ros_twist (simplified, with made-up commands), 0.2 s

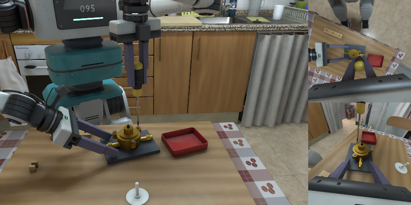R 415 -53 43, 13 79 -60, 99 -16 0, 76. L 409 45 221, 0 0 -100, -9 100 0, 28. Base. Camera 1007 -244 484, -77 45 -45, 50 87 0

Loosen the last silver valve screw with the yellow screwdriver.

right_twist: {linear: {x: 0.000, y: 0.000, z: 0.000}, angular: {x: 0.00, y: 0.00, z: 0.00}}
right_gripper: {position: 0.076}
left_twist: {linear: {x: -0.004, y: -0.005, z: -0.003}, angular: {x: 0.01, y: -0.01, z: -2.27}}
left_gripper: {position: 0.000}
cmd_vel: {linear: {x: 0.000, y: 0.000}, angular: {z: 0.00}}
